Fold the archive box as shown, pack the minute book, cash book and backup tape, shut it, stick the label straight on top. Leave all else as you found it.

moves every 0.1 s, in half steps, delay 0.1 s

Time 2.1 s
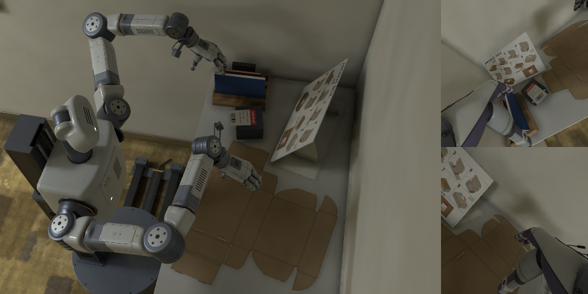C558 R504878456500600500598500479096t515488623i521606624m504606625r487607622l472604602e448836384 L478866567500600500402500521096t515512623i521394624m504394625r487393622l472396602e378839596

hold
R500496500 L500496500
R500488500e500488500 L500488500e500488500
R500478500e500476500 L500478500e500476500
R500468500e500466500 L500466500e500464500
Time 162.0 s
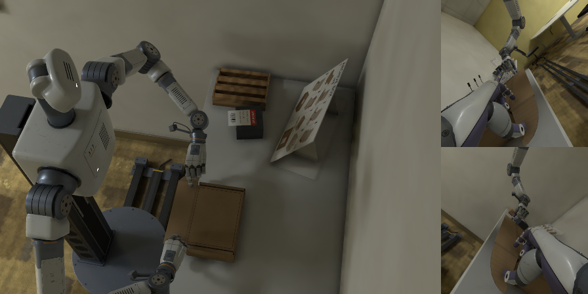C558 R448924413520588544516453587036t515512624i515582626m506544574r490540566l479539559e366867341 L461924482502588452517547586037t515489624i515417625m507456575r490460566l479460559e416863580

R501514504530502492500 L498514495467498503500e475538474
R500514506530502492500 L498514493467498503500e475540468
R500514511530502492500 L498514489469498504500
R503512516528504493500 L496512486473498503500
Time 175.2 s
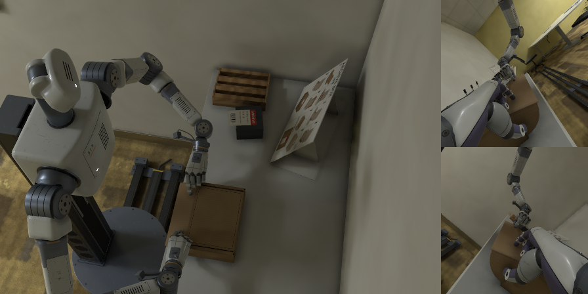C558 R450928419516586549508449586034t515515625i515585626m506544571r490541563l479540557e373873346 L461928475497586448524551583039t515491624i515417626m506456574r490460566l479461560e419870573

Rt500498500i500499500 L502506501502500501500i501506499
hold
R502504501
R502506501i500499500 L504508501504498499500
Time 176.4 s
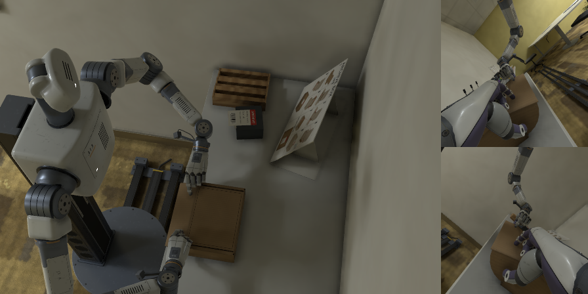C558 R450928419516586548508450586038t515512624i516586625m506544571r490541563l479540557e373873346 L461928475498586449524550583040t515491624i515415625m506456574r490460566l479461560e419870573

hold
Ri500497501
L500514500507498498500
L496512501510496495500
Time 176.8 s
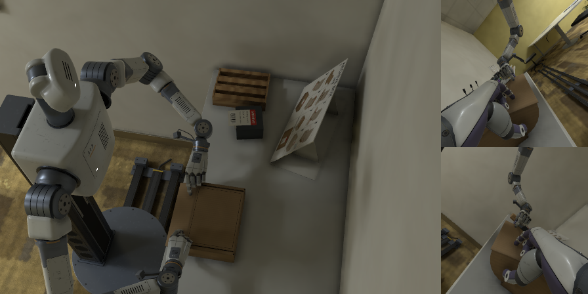C558 R450928419516586548508450586038t515512624i516587626m506544571r490541563l479540557e373873346 L461928475498586450524549583040t515491624i515415625m506456574r490460566l479461560e419870573

R506496494498502506500i500496500 L493512502513494494500
R508478484502504511500 L491512501513494492500
R519452488499506515500 L490514503513496492500i502508500e504482514
R530430504490506516500t500498500r500500501 L489514502513496492500
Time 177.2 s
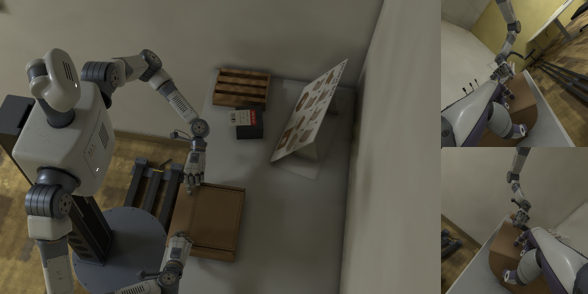C558 R451925417513586549512450586036t515512624i516583626m506544571r490541563l479540557e374870344 L460928476504589454524544587041t515491624i513414625m506456574r490460566l479461560e418867576

R542434532478504514500i500501500m500499502r500500502l500500501 L490514503513496492500i503510501
R549458560469502510500t500498500 L489516502512496491500i503511501
R551486584466500507500m500500502r500500502l500500501 L490516505514496490500i503512501
R552502599466500507500t500499500l500500501 L488518504513496492500i504512500
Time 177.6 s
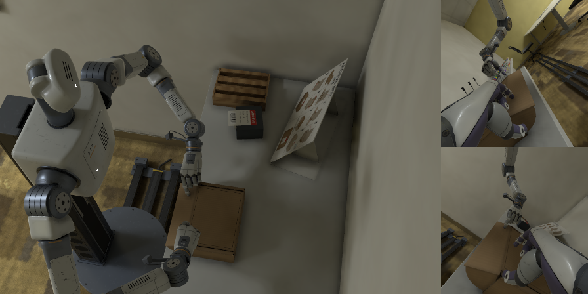C558 R458915423507593536518463591038t515511624i516584626m506543573r491541565l479540558e384867342 L458928476510590459524538589041t515491624i513413625m506456574r490460566l479461560e418864578

R551512603468500508500t500499500m500500501 L490518505513494492500i504514500
R551516603468500506500i499500500l500499501 L490518505513494492500i504514500
R545522590473500505500 L491516507514496490500i503514500
R532528571478502503500 L494516506513496492500
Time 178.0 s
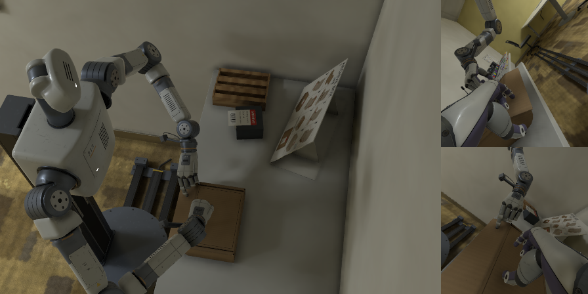C558 R468917443502599513518487597039t515510624i515584626m506544574r491541566l478539559e407871356 L456929476518592465522531592041t515491624i515414625m506456574r490460566l479461560e418862580

R520530545484502503500 L497520503513494488500i502513500
R509526522489500500500 L500526500512494479500
R502520505 L504532499511494470500
Ri500503500 L511534498508492465500i500509499
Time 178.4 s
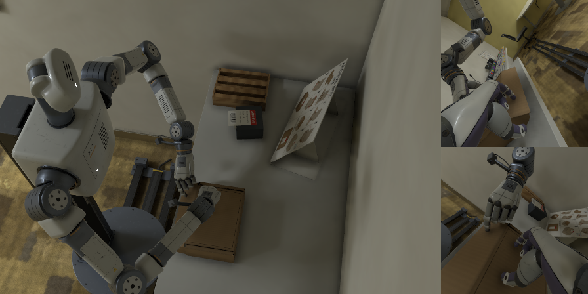C558 R473921453500600501519499598040t516508624i515582625m506543574r491540566l478539560e417872368 L455931476528592471522523595038t515491624i517419626m506456574r490460566l479461560e417862581

Rt499502500 L520534498508490465500i500506499
Ri500504500 L526534498509490463500i499503500
Ri500505500 L530530500508492465500i499501500
Ri501506500 L532524499507492467500i498500500
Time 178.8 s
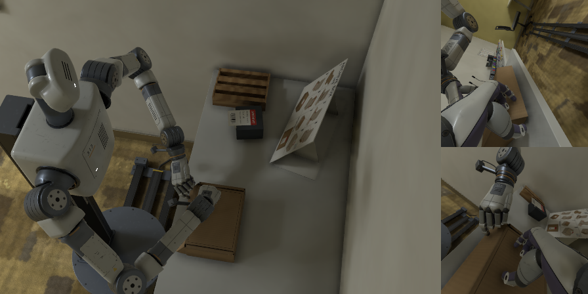C558 R473921453501600501519499598039t515508624i515581625m506543574r491540566l478539560e417872368 L457936475551583477522514597036t515491624i517423625m506456574r490460566l479461560e407869578

Rt499502500 L533518497507492473500i498499500
Ri501506500 L533514497505492479500i498498500
Rt499502501i501507501 L528508499505494487500i498497501
Rt499502501 L522504499i498496501
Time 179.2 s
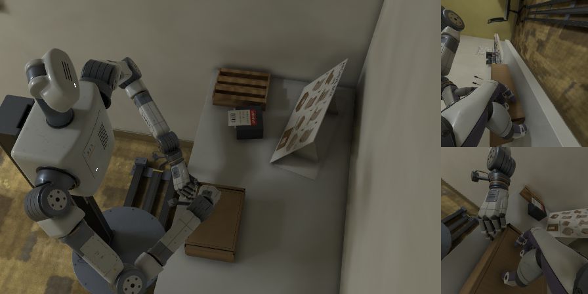C558 R473921453501600500519500598039t515509624i515582625m506543574r491540566l478539560e417872368 L462938475567572482520506598037t515491624i516422625m506456574r490460566l479461560e397876572

Ri501505500 Li498494501
Rt501502500 Li498493500
Rt502505500i501497500 Li498492500
Rt503511499i501488500m500500497r499500497l501501498 Li498491499
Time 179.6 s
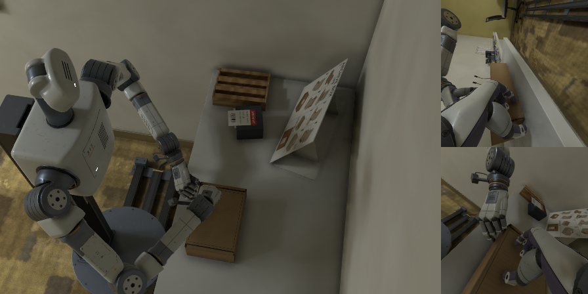C558 R473921453501600500519500598041t513509625i515586625m506543574r491540566l478539560e417872368 L463939475568571483519505598037t515491624i515421626m506456574r490460566l479461560e396876571

Rt503517498i501482499 Lt500499500i498495500
Rm500500497r500500497l501501497 L507498505t500488500i499511500
Rt501509499i501488499m500500497r500500498 L495492513
R497512490t500500501i501493500m500500498 L487484525492492499500t500488500i500512500
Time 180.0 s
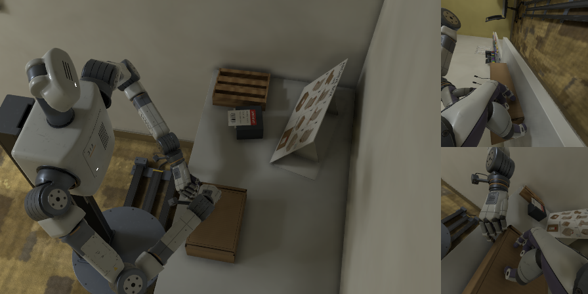C558 R473921454501600501519499598025t515521623i515579625m506544571r490541563l479540557e417872368 L463939475568571483519505598035t515488625i515420626m506456574r490460566l479461560e396876571

R497500490t500492501i501499500m500500501r500500501l500500501 L479478535477482498500i500504500
R500482487t499485501i500506500m500500504r500500502l500499502 L485476537466472499500t500496499i501507498m500500499l500500499
R504462482t500491501i500505500m500500505r500500504l500499503 L492478535462468499500t500496500i500502500m499500500
R516456459504504499500t500512500i500488500 L498480531460468499500t500498499i500504499m499500500
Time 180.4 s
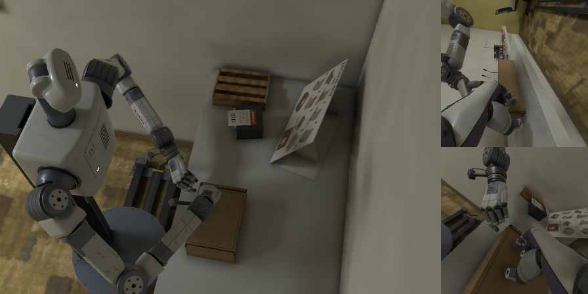C558 R473920453500600500519500598030t515516624i515579625m506543571r490540563l479540557e417872367 L460934482571568482508518598017t515476624i515433625m506457574r490460566l479461560e386872575

R530468428516510497500t500514500i500488500 L499482534460468499500t501492498i501508498m500500499r500500498l500499499
R539480406523514495500t500513500i500488500 L501484539462468499500t500498500i500503500m501500500r499500500l500499500
R539484399524514493500t500501500i500499500 L504484544462468499500t501493499i501506499m500500499r500500499l500500499
R541482400524514492500t500504499i500494499m500500499r500500499l500500499 L509486560460468499500t500501501i500498501m500500501r500500501l500500501
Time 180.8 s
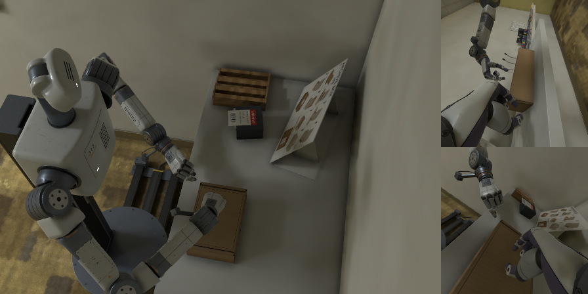C558 R478912440502600509524491597016t515526624i515570625m506543574r490540566l479539560e413868358 L460930489575563480487545588007t516471623i516440624m506457573r490460565l479461559e375870575

R539482406524514492500t500503500i500495500m499500500r500499500l501500500 L515488579461468497500t499502501i499494501r500500501
R536486415521514495500i500496500r500499500l501500500 L521490596463468498500t499504501i499493501
R527490435516510497500t500503500i500497500r500500501l500500501 L525490604465470498500e500480519
R518494462510506497500t500505499i500495499m501500500r500501499l500501500 L530490608464470500500
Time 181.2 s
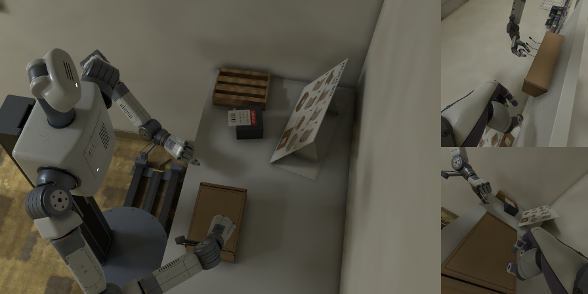C558 R487908421509596525533473591010t515529624i515565625m506543574r490540566l479539559e404867350 L463927505580556480469567567011t515472624i515435625m506457574r490460566l478461560e370867577

R508498484t501511497i502489497m501500497r500500497l500500498 L529490610464470500500
Rt500502500i500498500m500501500r500500499l500500499 L529490610465470498500
Rt500506499i500495499m500500499r500500499l500500499 L527492609465470498500
Rt499498501i499502501m500500502r500500501l500500501 L531492606466472499500
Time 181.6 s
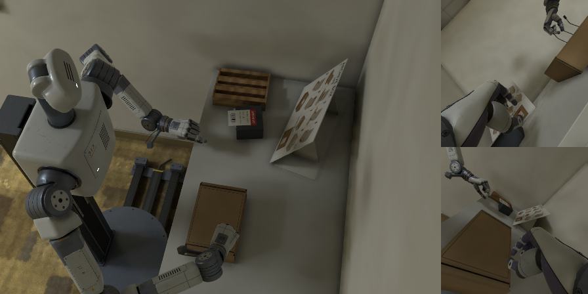C558 R489907416511595529535469588000t516536623i516558624m506544573r490540565l479539558e403867349 L470924530585551484457583536012t515473624i515434625m506457574r490460566l478461560e370863580

Rt499495501i499504501r500500502 L536492604466472499500
L549498583473476499500e520510498
Rt500496501r500500501 L567508557481484500500e536522494
L570512529491492501500
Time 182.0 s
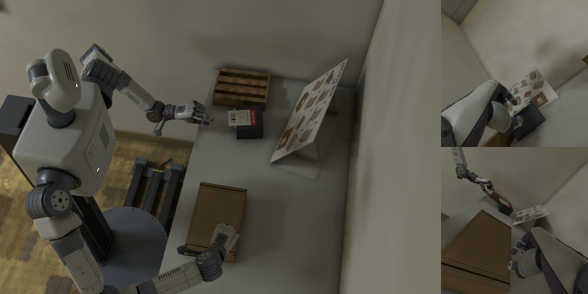C558 R489907416511595529535469588004t515533624i516561625m506543574r490540566l478539559e403867349 L476923548587547488454588511012t515473624i515434625m506457574r490460566l478461560e372864580

R500502500 L558512510
L534508501
L515504499
hold
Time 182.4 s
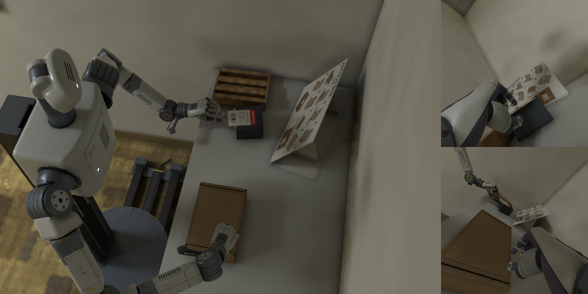C558 R489908416511595529535469588006t515531625i515562625m506544574r490540566l479539559e403867349 L489925552588547489453588506012t515473624i515434625m506457574r490460566l478461560e380869578

hold
hold
L508500501
L519500500
L530500500
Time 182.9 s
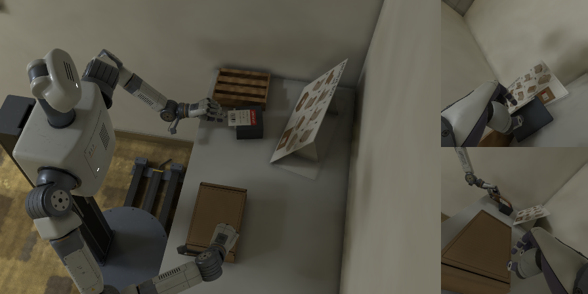C558 R489908416511595529535469588006t515531625i515562625m506544574r490540566l479539559e403867349 L489925552588547489453588506012t515473624i515434625m506457574r490460566l478461560e380869578

L534500501
L527502501
L519500500
L509500499
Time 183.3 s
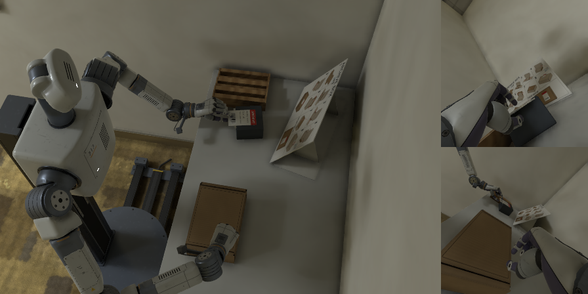C558 R489908416511595529535469588006t515531625i515562625m506544574r490540566l479539559e403867349 L496925553588547489453588506012t515473624i515434625m506457574r490460566l478461560e384871577

hold
hold
L500500500t500494500i500505500
hold
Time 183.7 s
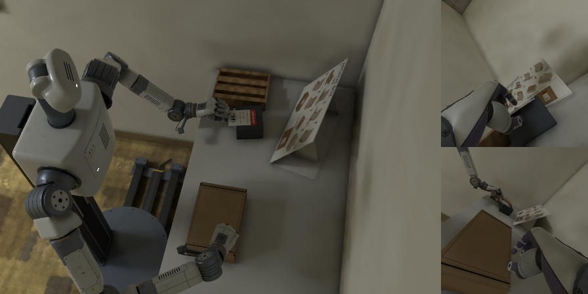C558 R489908416511595529535469588006t515531625i515562625m506544574r490540566l479539559e403867349 L497925552588547489453588506011t515472624i515435625m506457574r490460566l478461560e385871577

Li500505500
Lt500496500i500505500
Lt500496500i501505500
Lt500496500i501505500
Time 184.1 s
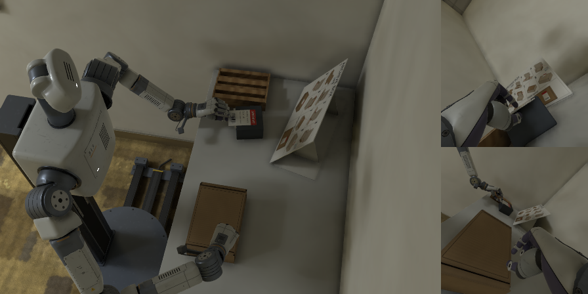C558 R489908416511595529535469588006t515531625i515562625m506544574r490540566l479539559e403867349 L497925552588547489453588506002t515466624i516441626m506457574r490460566l478461560e385871577

Lt500496500i501505500
Lt500496500i500505500
Lt500496500i500505500
Lt500498500i500502500
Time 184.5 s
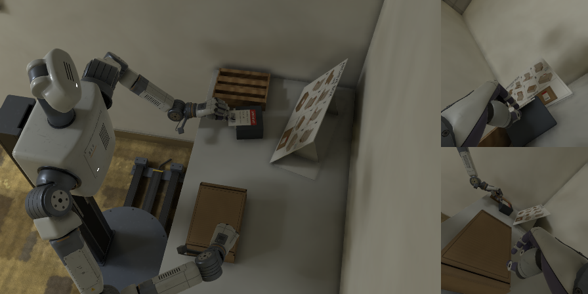C558 R489908416511595529535469588006t515531625i515562625m506544574r490540566l479539559e403867349 L497925552588547489453588506000t515462625i516445626m506457574r490460566l478461560e385871577

Lt500495498i501506497
Lt501491496i502510496m500500497r500500497l501500498
Lt501488495i502512495
Li502510496m500500497r500500497l501500497
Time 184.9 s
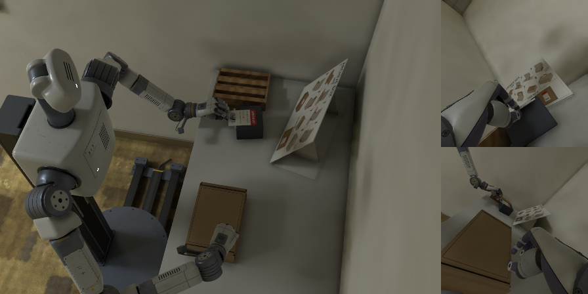C558 R489908416511595529535469588006t515531625i515562625m506544574r490540566l479539559e403867349 L497925552588547489454588506000t515462624i517448626m506457572r490460564l479461559e385871577

L500502500i502509496m500500497r500500497
L500494500499500496500m500500497l501500498
L498482499499500491500i501509496m500500497r500500497l500500498
L496462499497500484500
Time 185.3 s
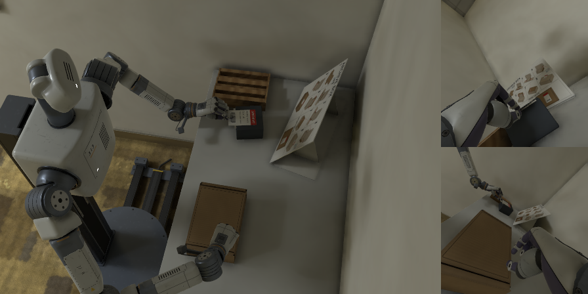C558 R489908416511595529535469588006t515531625i515562625m506544574r490540566l479539559e403867349 L497923553589544489457590506000t515461624i517450625m506457568r490460561l479460555e385871576

L494442500497500478500i501507497m500500497r500499497l500500498
L489426500497500478500
L489422494497500480500i501506497m500500497r500499498l500499498e486480516
Re501494496 L485448457496504488500
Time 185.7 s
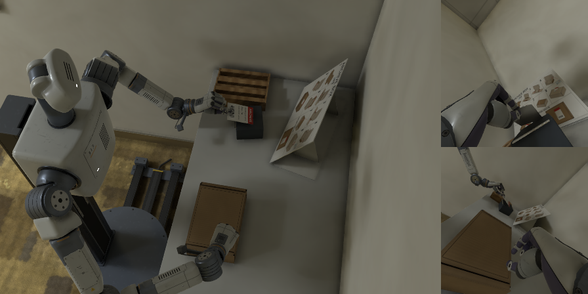C558 R489908416511595529535469588006t515531625i515562625m506544574r490540566l479539559e403867349 L495908552595530488470595503000t515461624i517451625m506457565r490459558l479460553e382869578

L482476418494506494500
L479492397492508497500t502489497i501506497m500499499r500499499l500499499
L478494395494508498500
L476494394494508498500
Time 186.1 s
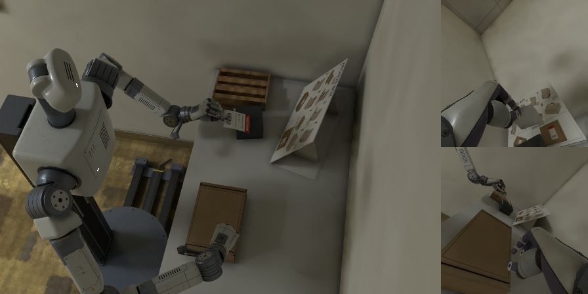C558 R489908416511595529535469588006t515531625i515562625m506544574r490540566l479539559e403866349 L491905533595527483473596501000t515461624i517451625m506456563r490458557l478459552e378873573

L477496397492508499500t502489496i501506497m500499499r499499499l500499499
L478496395492508499500e494530462
L478496395494508500500
L478496395494508500500
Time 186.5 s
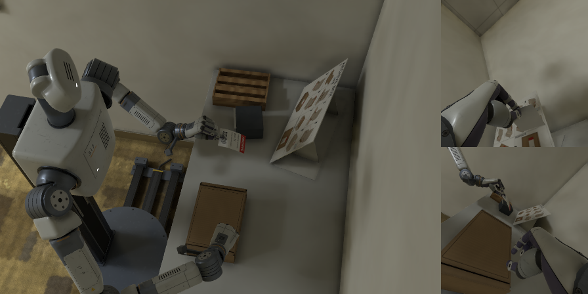C558 R489908416511595529535469588006t515531625i515562625m506544574r490540566l479539559e403866349 L486904511594525477474596497000t515461624i517451625m506455562r490457556l478458551e376879565

L477496397492510499500
L478494395492510497500
L479496397494508498500
L480500400496506501500
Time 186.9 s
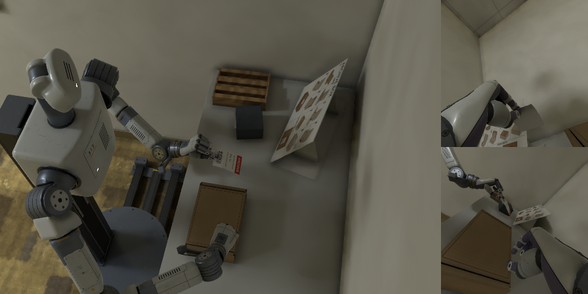C558 R489908416511595529535469589006t515531625i515562625m506544574r490540566l479539559e403866349 L482903489593523470474596494000t515461624i517451625m506455562r490457556l478458551e375886554

L481504404496506501500
L481510409e507524443
L483514409e509524439
L486516413e507522437
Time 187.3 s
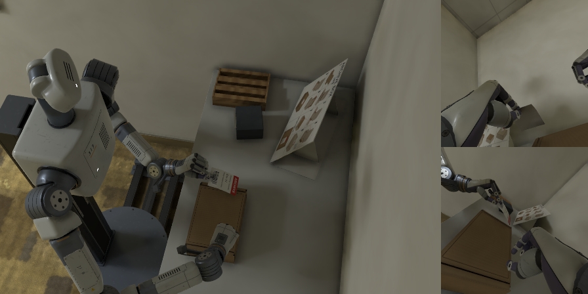C558 R489908416511595529535469589006t515531625i515562625m506544574r490540566l479539559e403866349 L478904469592522468474596493000t515461624i517451625m506455562r490457556l478458551e376891541

L486516413
L484516414
L483516416
L488512430
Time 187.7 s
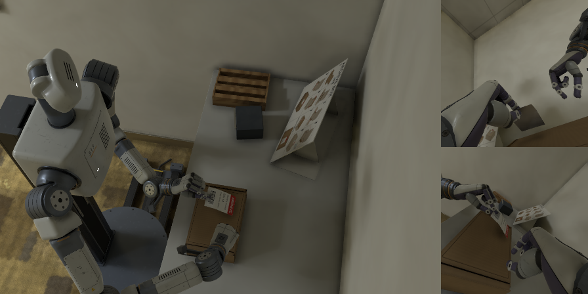C558 R489908416511595529535469588006t515531625i515562625m506544574r490540566l479539559e403866349 L475907453592522468474596493000t515461624i517451625m506455562r490457556l478458551e376894530

L493508449
L497504473
Lt503488496i501505497
hold
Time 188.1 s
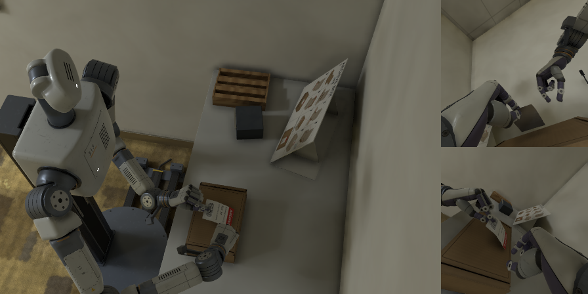C558 R489908416511595529535469588006t515531625i515562625m506544574r490540566l479539559e403866349 L474909444592522468474596493000t515461624i517451625m506455562r490457556l478458551e377896521

hold
hold
L500508500
R501500503 L503514499
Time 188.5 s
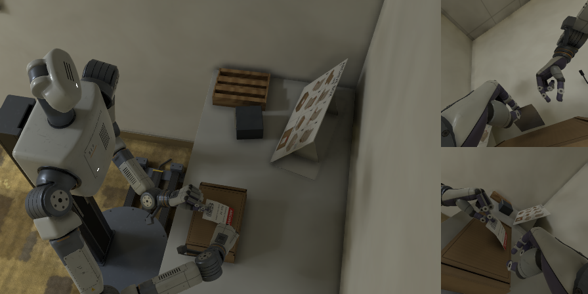C558 R489908416511595529535469588006t515531625i515562625m506544574r490540566l479539559e403866349 L474909444592522467474596493000t515461624i517451625m506455562r490457556l478458551e377896521

R505502517 L501522498500500506500
R510504533 L498526499502500513500
R515508554 L493528502507500524500
R518510570 L492524504507500530500
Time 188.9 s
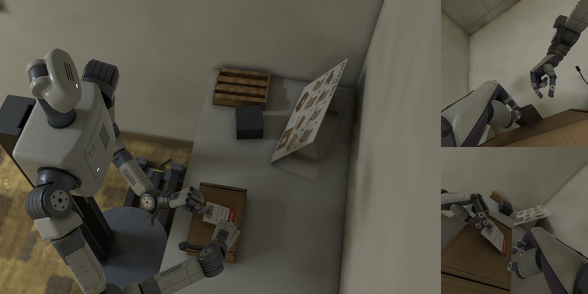C558 R490908421511595529535469588006t515531625i515562625m506544574r490540566l479539559e405867351 L473914444590528468468595494000t515461624i517451625m506455562r490457556l478458551e377895520

R519512579 L492518504507500530500
R520512577500502500500 L496512501505500523500
R517518565 L498506499
R514526551
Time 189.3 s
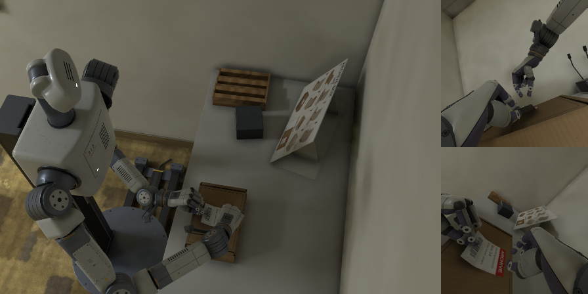C558 R494911437511595529535469588006t515531625i515562625m506544574r490540566l479539559e412870359 L472918444583546469451587497000t515461624i517451625m506455562r490457556l478458551e369893518

R507530534
R502532518
R501530504
R499528502
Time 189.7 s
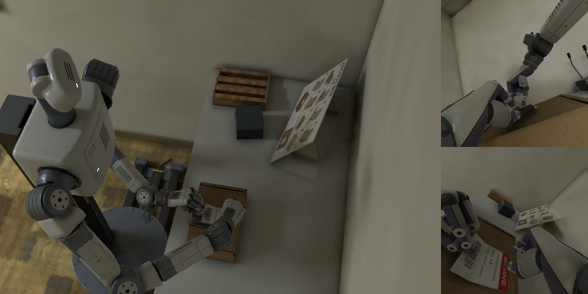C558 R496917443511595529536469588006t515531625i515562625m506544574r490540566l479539559e414873366 L472918444583546469451587497000t515461624i517451625m506455562r490457556l478458551e368893518

R500522500
R498518499
R498518499
Rt500497501
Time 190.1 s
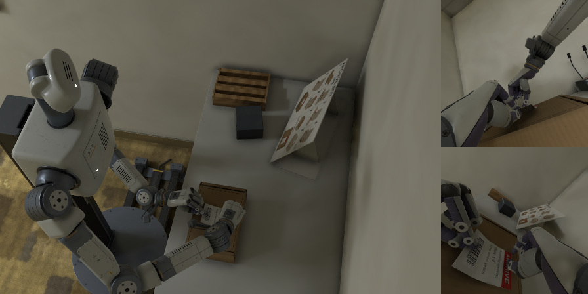C558 R496919443512595529536469588003t515534624i515562625m506544574r490540566l479539559e414874367 L472918444583546469451587498000t515461624i517450625m506455562r490457556l478458551e368893518

Rt499495501
Rt499493501
Rt499492502 Lt503491497i501503499
Rt499491502 Lt501497499i500501500
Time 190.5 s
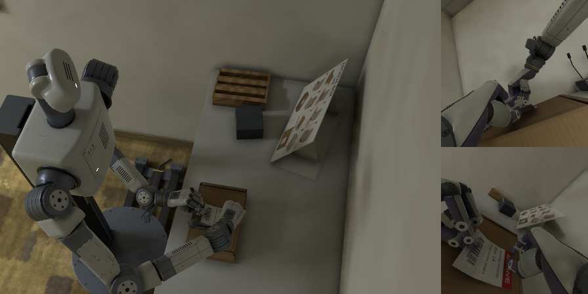C558 R496920443512595529536469588002t515536623i515562625m506544574r490540566l479539559e414874367 L472918444583546469451587498000t515461624i517450625m506455562r490457556l478458551e368893518

Rt499491503 Lt500501500i500499500
Rt499490503 Lt500504500i499497501
Rt499489503 Lt500505500i499495501
Lt501513500i498481501m500501505r500500503l501502503
